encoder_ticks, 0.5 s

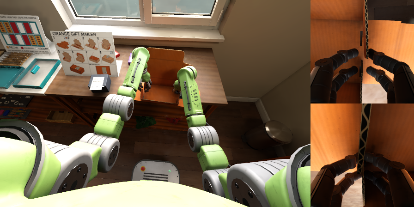R joints -10 0 56 49 28 -104 -46, 622 -122 25, 33 -1 -94, 4 100 0, 0, tips 18 -6 146, 18 8 146, -18 9 146, -18 -6 146. L joints -8 24 50 25 47 -129 -40, 606 124 45, -7 0 -100, 7 100 0, 13, tips 19 14 147, 18 -15 147, -18 -16 146, -18 16 146. Torso joints 727. Base. Head 4 59. Camera 101 5 698, 51 4 -86, 8 -100 0
1936,2048,2680,2609,2372,869,1530,0,18,-6,146,18,8,146,-18,9,146,-18,-6,146,1959,2317,2614,2336,2578,584,1591,13,19,14,147,18,-15,147,-18,-16,146,-18,16,146,727,0,0,2048,2099,2718

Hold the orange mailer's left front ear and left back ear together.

1937,2053,2675,2602,2373,869,1530,0,19,4,141,18,-6,139,-19,2,143,-18,1,143,1955,2316,2616,2336,2577,585,1594,0,19,5,147,18,-5,147,-18,-6,146,-18,9,146,727,0,0,2048,2099,2717
